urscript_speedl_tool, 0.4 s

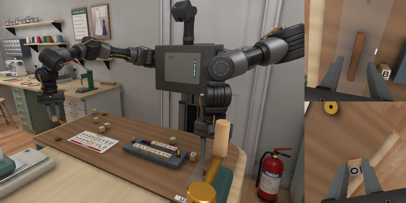R -490 342 861, -1 100 -1, -96 -1 -27, 23. L 188 367 544, 0 100 0, -85 0 53, 40. Base. Camera 433, -1 30 95, 100 2 0

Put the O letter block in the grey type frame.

speedl(in_tool([0.145, -0.222, -0.043, -0.04, 0.07, 1.27]), a=5) # right
rq_move(210) # right
speedl(in_tool([0.000, 0.000, 0.000, 0.00, 0.00, 0.00]), a=5) # left
rq_move(161) # left
set_base([0.000, 0.000, 0.000])
